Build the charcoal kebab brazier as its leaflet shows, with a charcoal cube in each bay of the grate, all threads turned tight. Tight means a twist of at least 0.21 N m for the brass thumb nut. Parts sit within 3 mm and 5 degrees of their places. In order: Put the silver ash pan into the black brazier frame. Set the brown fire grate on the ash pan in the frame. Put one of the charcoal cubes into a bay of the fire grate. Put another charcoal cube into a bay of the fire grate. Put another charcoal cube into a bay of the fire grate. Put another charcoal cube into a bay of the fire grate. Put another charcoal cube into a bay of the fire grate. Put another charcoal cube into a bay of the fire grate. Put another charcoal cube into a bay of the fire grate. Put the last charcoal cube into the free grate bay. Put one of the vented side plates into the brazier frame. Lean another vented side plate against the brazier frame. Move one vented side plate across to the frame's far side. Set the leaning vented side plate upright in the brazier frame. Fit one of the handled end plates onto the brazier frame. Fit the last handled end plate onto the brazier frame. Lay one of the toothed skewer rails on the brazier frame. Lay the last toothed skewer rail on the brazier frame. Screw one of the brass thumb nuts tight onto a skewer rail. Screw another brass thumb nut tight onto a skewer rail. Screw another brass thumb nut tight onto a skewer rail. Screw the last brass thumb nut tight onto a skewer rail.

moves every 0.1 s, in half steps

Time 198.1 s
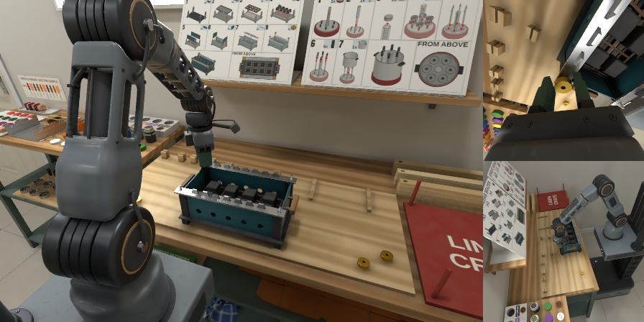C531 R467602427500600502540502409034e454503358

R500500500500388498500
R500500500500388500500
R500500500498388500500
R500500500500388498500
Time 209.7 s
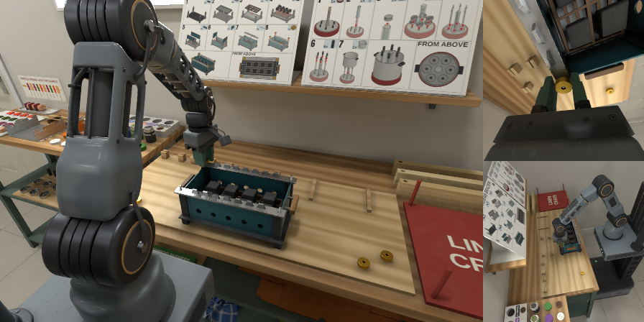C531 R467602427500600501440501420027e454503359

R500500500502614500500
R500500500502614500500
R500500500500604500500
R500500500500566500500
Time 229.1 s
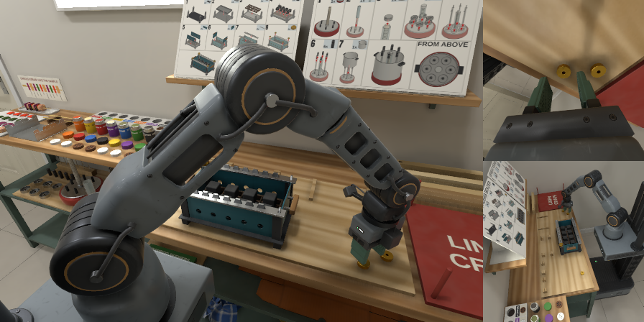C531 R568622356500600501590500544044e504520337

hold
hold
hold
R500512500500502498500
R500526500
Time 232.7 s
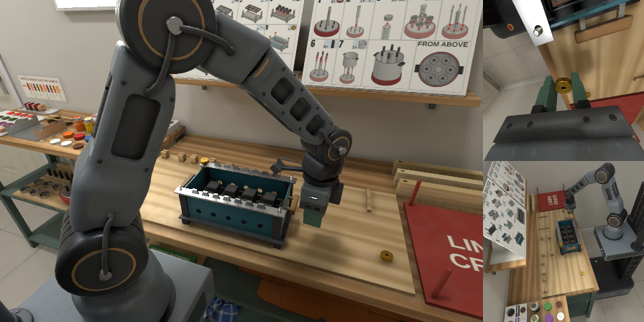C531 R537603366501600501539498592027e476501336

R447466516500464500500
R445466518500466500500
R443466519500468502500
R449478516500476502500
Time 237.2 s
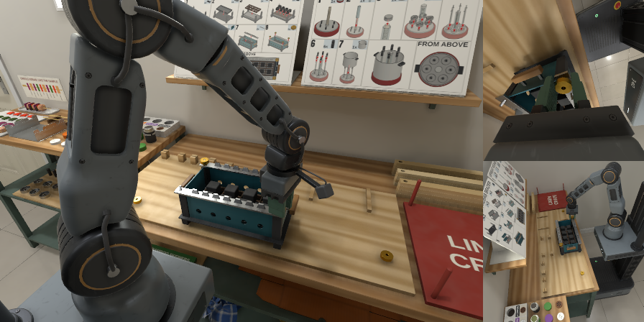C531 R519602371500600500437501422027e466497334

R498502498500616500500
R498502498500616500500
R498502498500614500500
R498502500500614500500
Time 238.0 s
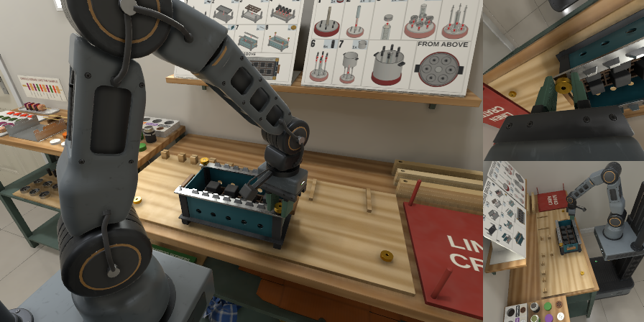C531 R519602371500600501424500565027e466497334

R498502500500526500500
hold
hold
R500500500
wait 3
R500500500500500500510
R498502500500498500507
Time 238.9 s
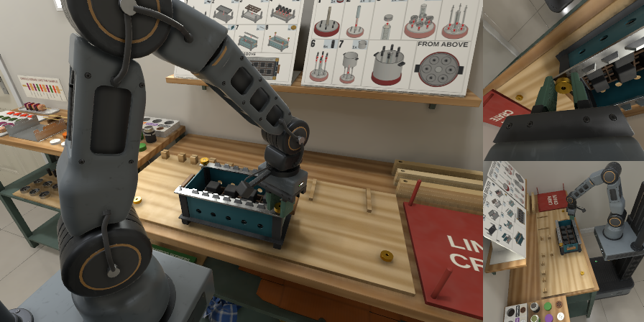C531 R519602371500600501427500569027e466497334

R498502500500488500500
R498502500500474500500
R498502500500440500500
R500500500500406500500
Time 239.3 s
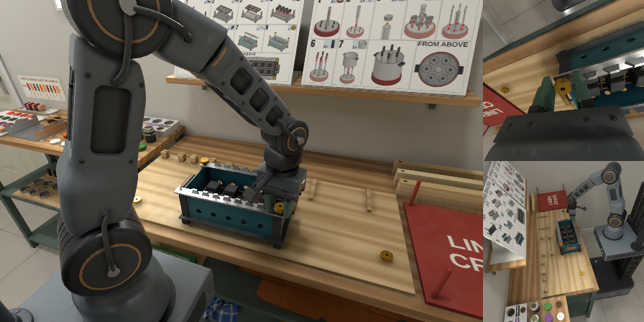C531 R519602371500600501409500543034e466497334

R502500500500390500500
R502498500500386500500
R500498500500388500500
R500498500500386500500
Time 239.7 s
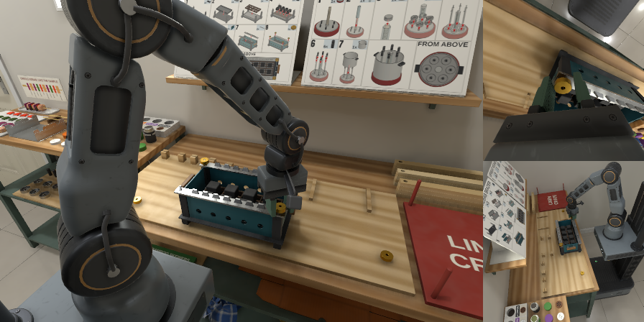C531 R519602371500600501407501462034e466497334

R500500500500386500500
R500500502500386500500
R500500500500386500500
R500500500500386500500
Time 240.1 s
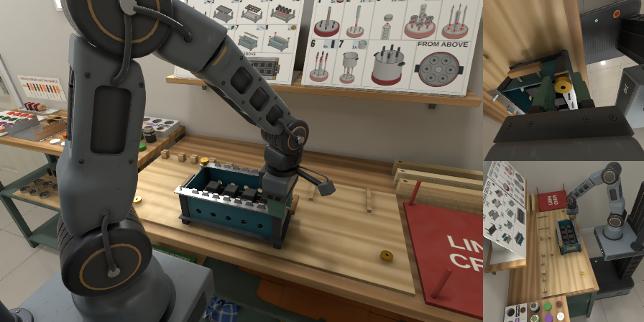C531 R519602371501600501467501406034e466497334

R500500500500386500500
R500500500500388500500
R500500500500388500500
R500500500500386500500
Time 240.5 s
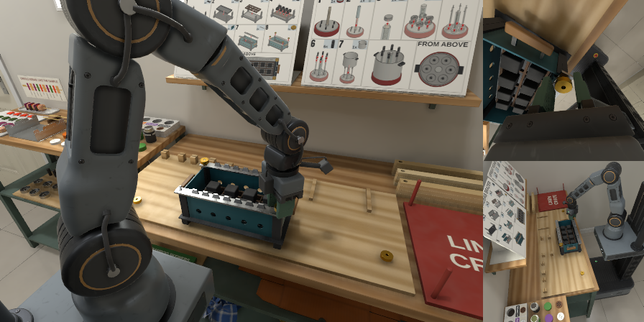C531 R519602371501600501538501407034e466497334

R500500500500386500500
R500500500500386500500
R500500500500388500500
R500500500500386500500
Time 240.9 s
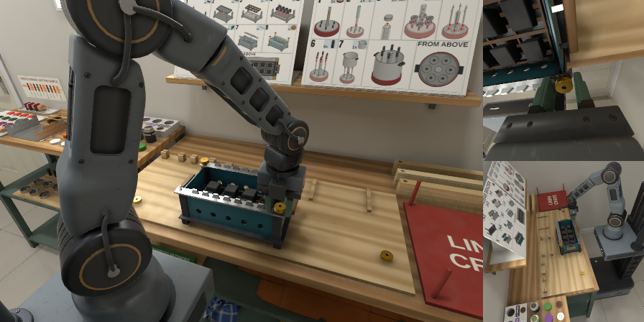C531 R519602371500600501597500476034e466497334

R500500500500386500500
R500500500500388500500
R500500500500386500500
R500500500500386498500
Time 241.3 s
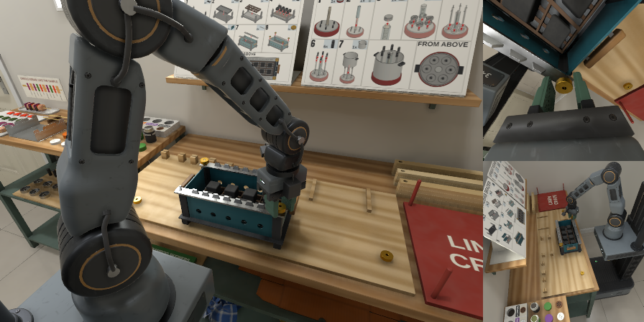C531 R519602371500600501583499556034e466497334

R500500500500386498500
R500500500500388500500
R500500500500388500500
R500500500500394500500
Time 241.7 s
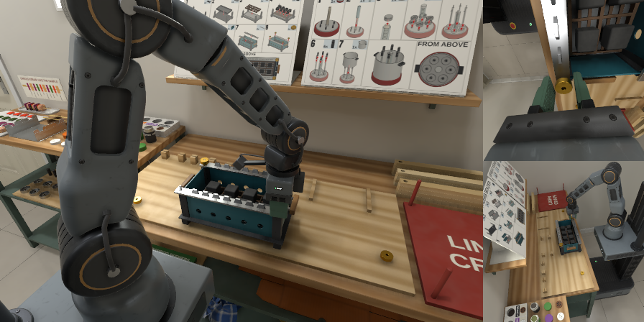C531 R519602371501600501515499599034e466497334

R500498500500432500500
hold
hold
hold
R500500500500502500482
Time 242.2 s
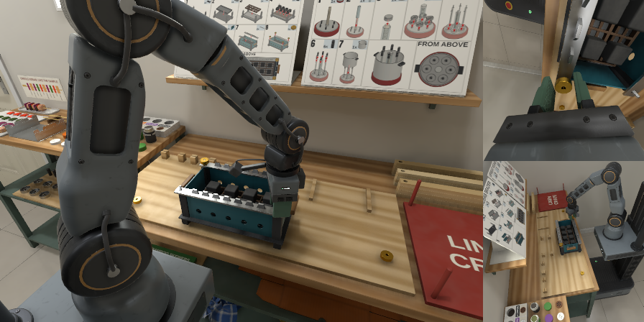C531 R519602371500600501495499600034e466497334

R500500500500504500500
R500500500500512500500
R500500500500526500500
R500500500500560500500
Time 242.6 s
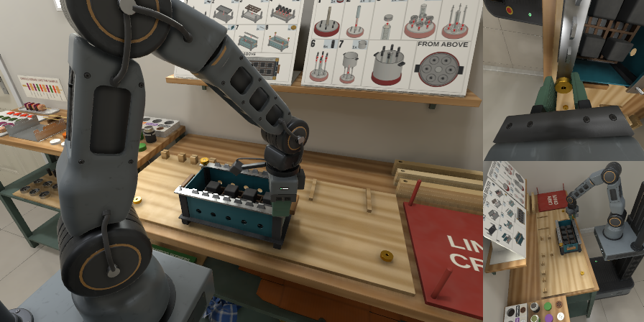C531 R519602371501600501505499600028e466497334

R500500500500592500500
R500500500500610500500
R500500500500612500500
R500500500500614500500
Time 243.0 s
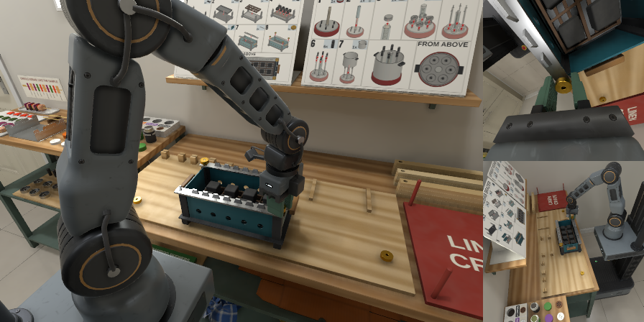C531 R519602372501600501571499571027e466497334

R500500500500614500500
R500500498500614500500
R500500498500614500500
R500500498500614500500
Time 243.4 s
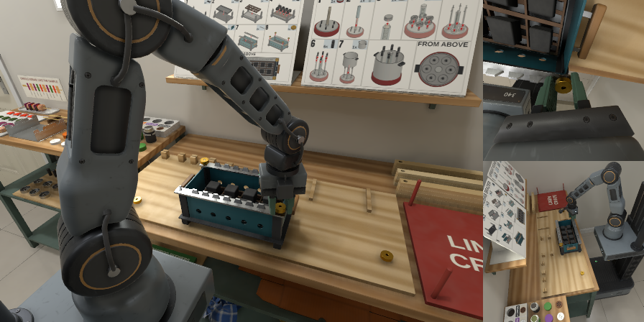C531 R519602372501600501600499505027e466497334

R498500498500614500500
R498500498500612500500
R498500498500614500500
R498500498500614502500
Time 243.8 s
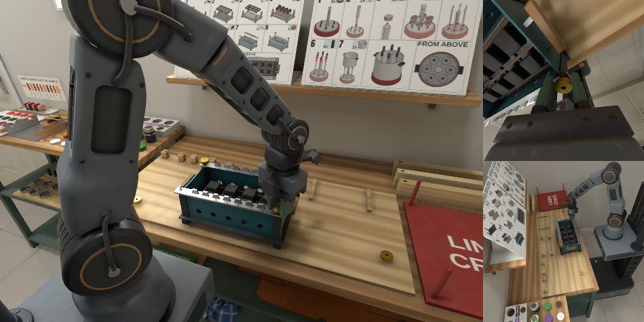C531 R519602372501600501563500422027e466497334

R498500498500614502500
R498500500500614500500
R498500500500614500500
R498500500500612500500
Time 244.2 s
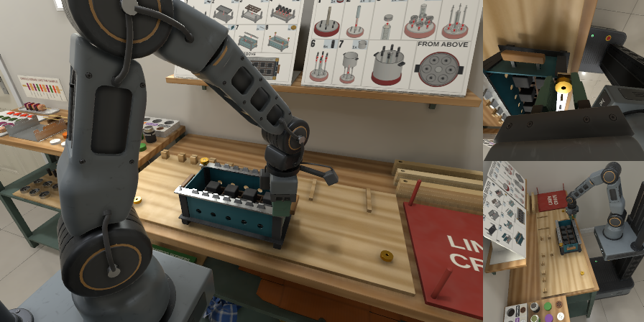C531 R519602371501600500485501401027e466497334

R498500500500614500500
R498500500502614500500
R498500500502614500500
R498500500500614500500
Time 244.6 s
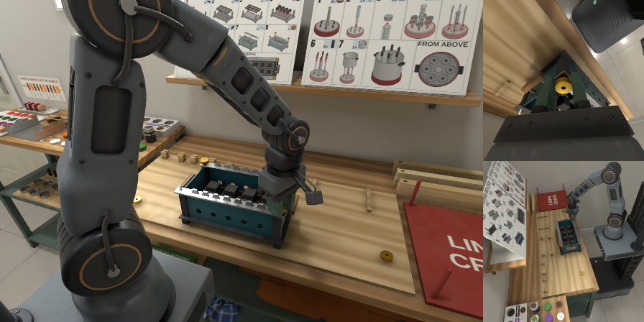C531 R519602371501600501417501445027e466497334

R498500500500614500500
R498500502500614500500
R498500502500614500500
R498500502500614500500
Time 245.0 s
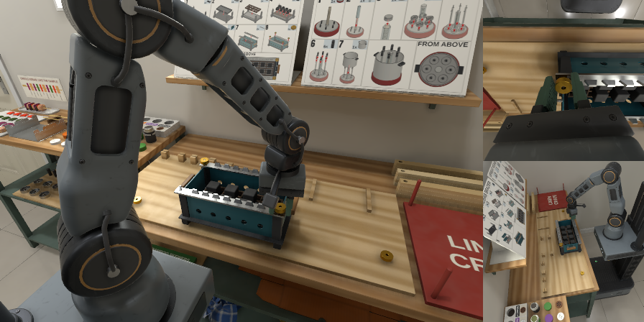C531 R519602371500600501403500525027e466497334

R500500502500604500500
R500500502502568500500
hold
R500500502500504500500
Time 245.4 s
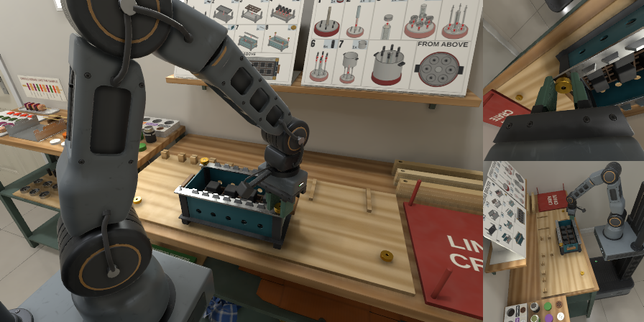C531 R519602371500600501427500569027e466497334

hold
hold
R500500502500498500510
R500500502500496500506
R500500502500488500500
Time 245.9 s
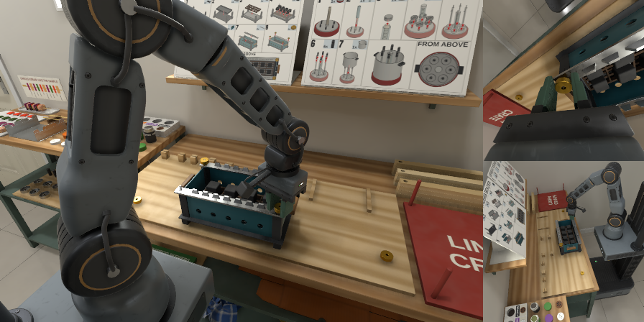C531 R519602371500600501426500568027e466497334

R500500502500474500500
R500500502500440500500
R500500500500406500500
R500500498500390500500
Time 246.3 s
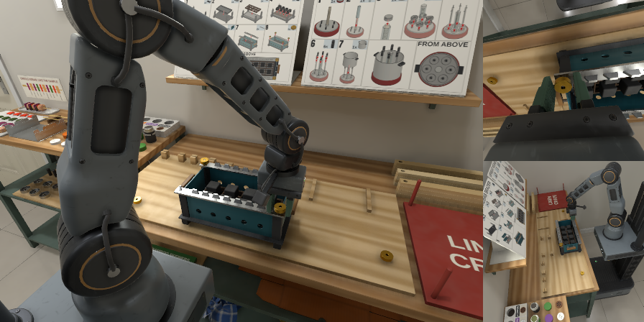C531 R519602372500600501403500523033e466497334

R500500500500386500500
R500500500500386500500
R500500500500386500500
R500500500500386500500
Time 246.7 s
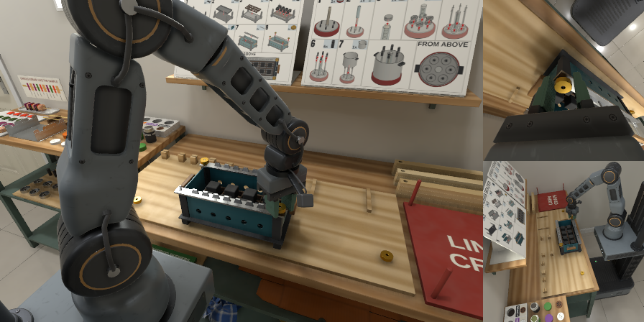C531 R519602371501600501418501443033e466497334

R500500500500386500500
R500500500500388500500
R500500500500386500500
R500500500500388500500
